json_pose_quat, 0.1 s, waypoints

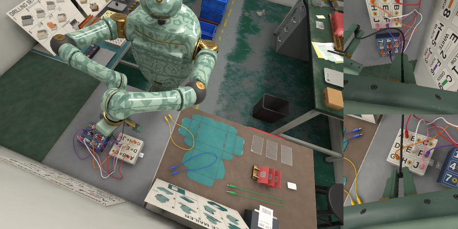R 535 4 164, 48 34 -81, 56 -83 -1, 11. L 634 7 288, 20 -31 -93, 95 -17 26, 2. Base. Camera 761 273 875, -44 -11 -89, -36 93 6
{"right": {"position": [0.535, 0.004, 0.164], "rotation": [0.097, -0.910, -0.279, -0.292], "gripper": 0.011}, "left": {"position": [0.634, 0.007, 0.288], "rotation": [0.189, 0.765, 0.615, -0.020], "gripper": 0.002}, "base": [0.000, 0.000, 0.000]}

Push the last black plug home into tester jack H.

{"right": {"position": [0.569, 0.008, 0.174], "rotation": [0.070, -0.930, -0.235, -0.275], "gripper": 0.000}, "left": {"position": [0.685, 0.003, 0.267], "rotation": [0.262, 0.750, 0.607, -0.023], "gripper": 0.000}}
